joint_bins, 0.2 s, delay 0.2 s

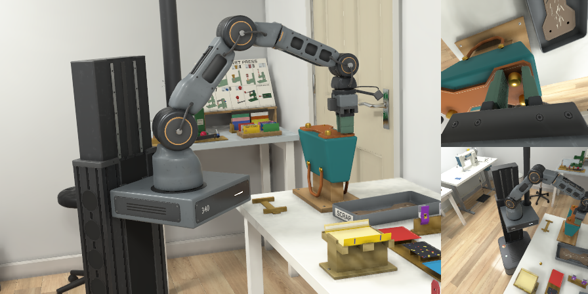R joints -48 31 84 -1 65 -170, 407 379 239, 1 0 -100, 61 -79 1, 25. Torso joints 502. Base. Camera 1114 -1377 543, -54 82 -18, 84 54 -6

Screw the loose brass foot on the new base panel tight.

128 128 127 128 128 157 0 128 128 128 128
